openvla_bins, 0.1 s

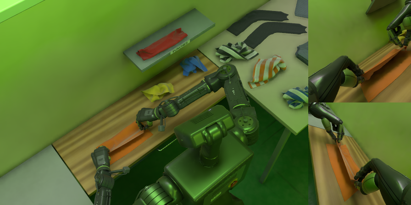R -59 122 1819, -16 57 81, -96 -26 0, 0, tips 15 32 124, 23 46 124, 6 46 125, -10 43 56, -22 41 51. L -226 237 1755, 1 -1 100, 33 94 0, 0, tips 14 -39 125, 24 -48 125, 6 -49 126, -10 -43 56, -22 -42 51. Base. Camera 2433, -5 -55 -83

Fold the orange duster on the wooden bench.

131 133 131 130 126 126 0 128 128 128 128 128 128 128 128 128 128 128 128 128 128 128 130 134 131 130 126 130 0 128 128 128 128 128 128 128 128 128 128 128 128 128 128 128 128 128 128
